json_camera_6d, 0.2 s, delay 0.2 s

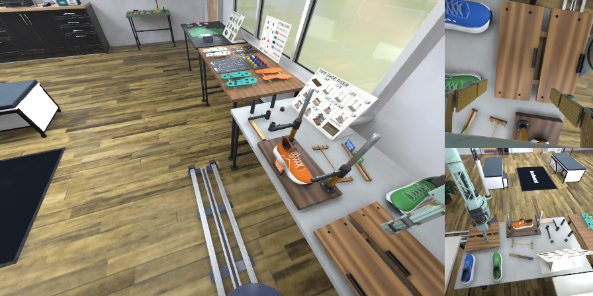R 622 246 560, -2 66 75, -94 24 -23, 169. Base. Head 37 48. Camera 731, 0 -67 -74
{"arm": {"position": [0.622, 0.246, 0.560], "rotation": [0.337, 0.711, -0.618, -0.941, 0.243, -0.234], "gripper": 0.169}, "base": [0.000, 0.000, 0.000], "head": [0.651, 0.836]}

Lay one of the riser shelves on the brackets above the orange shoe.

{"arm": {"position": [0.658, 0.333, 0.563], "rotation": [0.343, 0.697, -0.630, -0.939, 0.253, -0.231], "gripper": 0.169}, "base": [0.000, 0.000, 0.000], "head": [0.649, 0.837]}
